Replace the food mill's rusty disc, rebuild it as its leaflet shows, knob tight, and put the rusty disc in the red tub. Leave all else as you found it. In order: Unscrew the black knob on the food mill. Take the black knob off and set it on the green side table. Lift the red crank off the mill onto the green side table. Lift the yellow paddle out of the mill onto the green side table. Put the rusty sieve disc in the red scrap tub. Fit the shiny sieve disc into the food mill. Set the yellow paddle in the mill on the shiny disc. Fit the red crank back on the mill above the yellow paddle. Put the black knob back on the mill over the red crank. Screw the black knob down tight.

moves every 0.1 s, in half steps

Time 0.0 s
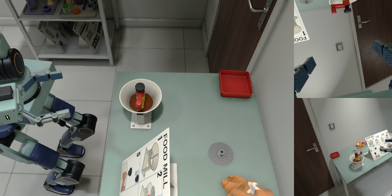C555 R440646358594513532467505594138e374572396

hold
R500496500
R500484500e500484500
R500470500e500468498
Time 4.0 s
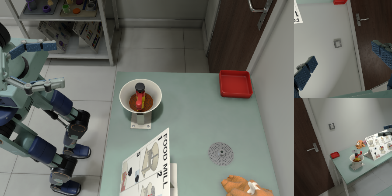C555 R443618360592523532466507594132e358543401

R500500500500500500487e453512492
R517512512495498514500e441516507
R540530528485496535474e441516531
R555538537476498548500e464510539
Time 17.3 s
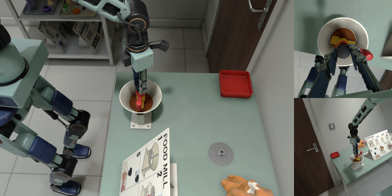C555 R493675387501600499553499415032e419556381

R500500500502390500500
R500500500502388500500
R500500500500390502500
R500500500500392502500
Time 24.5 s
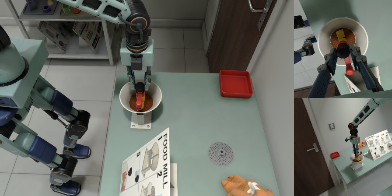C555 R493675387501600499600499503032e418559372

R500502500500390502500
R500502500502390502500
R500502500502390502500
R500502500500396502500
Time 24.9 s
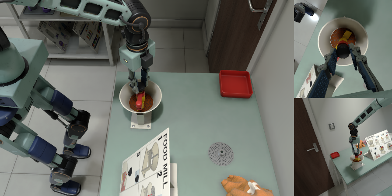C555 R493675387501600499566500575032e418563363

R500500500500434500500
hold
R502502500500496500500
hold
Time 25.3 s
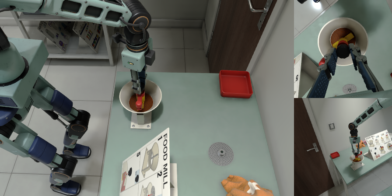C555 R493675387501600499541500591032e418565361

hold
R500502500500502500514
hold
hold
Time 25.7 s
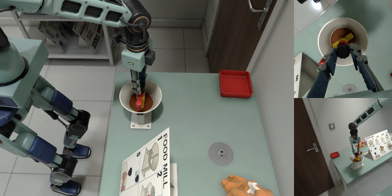C555 R493675387501600499541500591038e418565361

hold
R500498500500506500500
R500500500500546500500
R500500500500588500500
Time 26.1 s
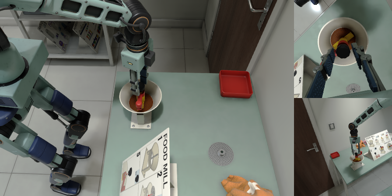C555 R493675387501600499554500584046e418564362

R500500502500606500500
R500498500500610500500
R500498500500612500500
R500500500500610500500e501488528
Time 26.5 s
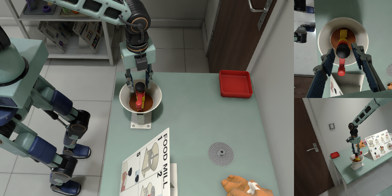C555 R493675387501600500598499518046e418560371

R500500500500610500500
R500500498500608500500
R500500500500610500500
R500500500500610500500
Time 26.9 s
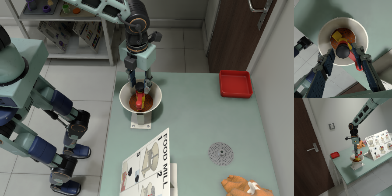C555 R493675387501600500579499439046e418557377

R500500500500610500500
R500498500500608500500
R500500500500612500500
R500500500500612502500
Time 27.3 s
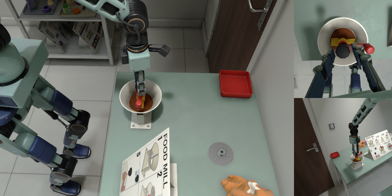C555 R493675387501600500508500400046e418555384

R500500500500610502500
R500500500500612500500
R500500500500608500500e500496518
R500500500500610500500
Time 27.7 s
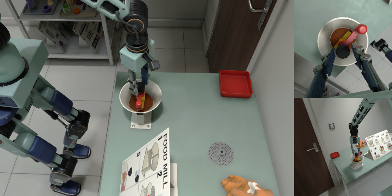C555 R493675387501600500431500427046e419555389

R500500498500610500500
R500500500500610500500
R500500500500612500500
R500500500500612500500
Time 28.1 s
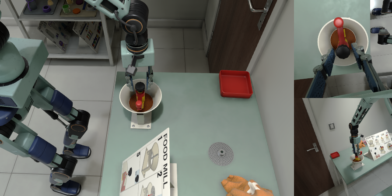C555 R493675387501600500400501503046e420554395

R500498500500608500500
R500498500500602502500
R500500500500562502500
R500502500500524500500
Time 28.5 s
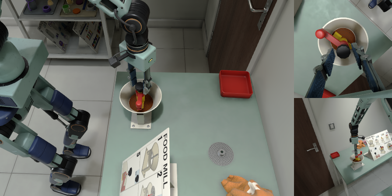C555 R493674387500600500424501565046e420554399

hold
R500500500500500500460
R500500500500498500460
R500500500500498500460
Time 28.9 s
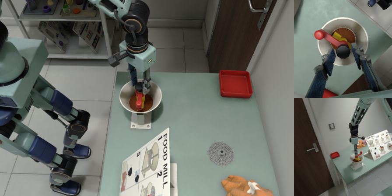C555 R493675387501600500425501567039e420554399

R500500500500500500461
hold
hold
R500498500500492500500
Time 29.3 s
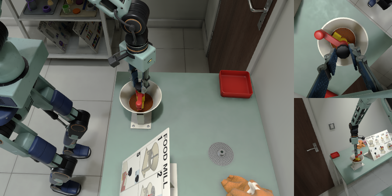C555 R492675387501600500425501567032e420554399

R500498500500454500500
R500498500500412500500e496500476
R500498500500392498500
R500498500500390498500
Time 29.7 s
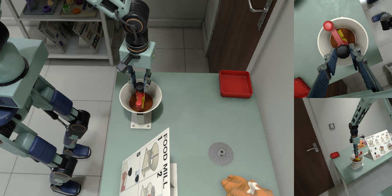C555 R493675387501600500402501518032e420554395

R500500500500390500500
R500500500500388498500
R500500500500390498500
R500500500500390500500
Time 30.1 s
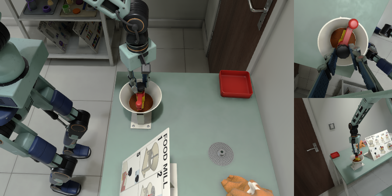C555 R493675387501600499421500439032e419555391

R500500500500390500500
R500500500502390500500e495504469
R498500500502390500500
R498500500500392500500
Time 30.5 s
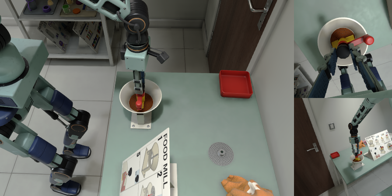C555 R493675387501600499492499400032e419556385

R498500500500388500500
R498500500502390500500
R498500500502390500500e499508464
R500500500500388500500
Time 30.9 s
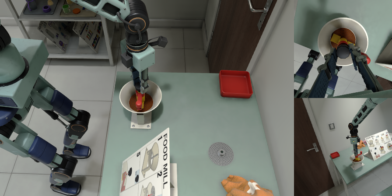C555 R493675387501600499568499427032e418557379

R500500500500388502500
R500500500500388502500
R500500500500390500500
R500500500502390500500
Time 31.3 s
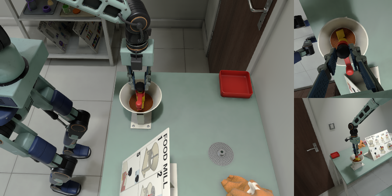C555 R493674387501600499600499503032e418559372

R500500500502390502500e502520458
R500500500500390502500
R500500500500390500500
R500500500500398500500
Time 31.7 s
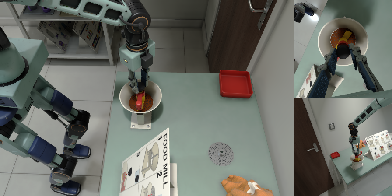C555 R493674387501600500566500575032e418563364

R502500500500434500500
R502500500500478500500
hold
hold
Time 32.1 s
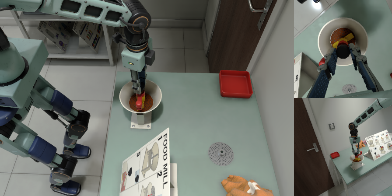C555 R493674387501600500541500591032e418564361

R502500500500500500514
hold
hold
hold
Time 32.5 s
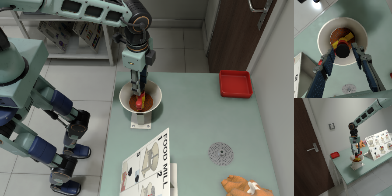C555 R493674387501600500541500591046e418565361

R498500500500526500500
R498500500500570500500
R500500502500600500500e501484530
R500500500500612500500
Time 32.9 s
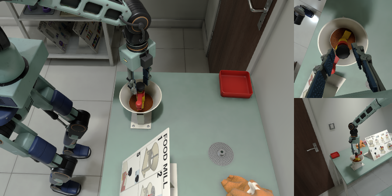C555 R493675387501600500583499556046e418562365

R500500498500612500500
R498498500500610500500
R500498500500608500500
R500500500500610500500
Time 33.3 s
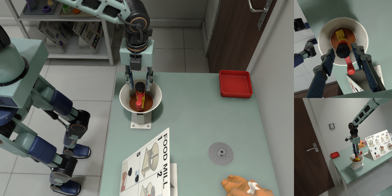C555 R493674387501600500597499476046e418558373

R500500500500612500500
R500500500500610500500
R500500500500610502500
R500500500500610502500
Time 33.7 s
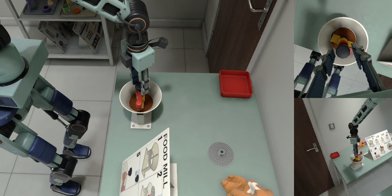C555 R493674387500600500547499412046e418556381

R500500500500610500500
R500500500500610500500e500496520
R500498500500610500500
R500500498500610500500
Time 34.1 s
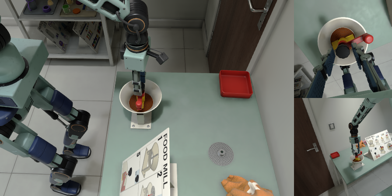C555 R493674387501600500467500406046e419555386

R500500500500612500500
R500500500500610500500
R500500500500610500500
R500500500500608500500
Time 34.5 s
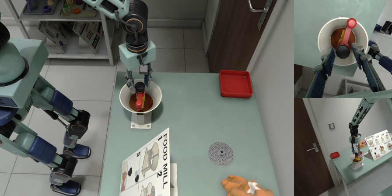C555 R493674387501600500407501462046e419554391

R500500500500610502500
R500500500500608502500
R500500500500608500500
R500500500500608500500
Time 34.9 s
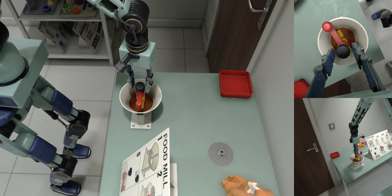C555 R493674387501600500410501543046e420554397

R500500500500586500500e501500512
R500500500500540500500
hold
hold
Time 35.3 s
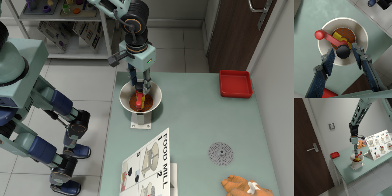C555 R492674387501600500425501567046e420554398

R500500500498500500460
R500500500500500500460
R500500500500498500460
R500500500500498500465
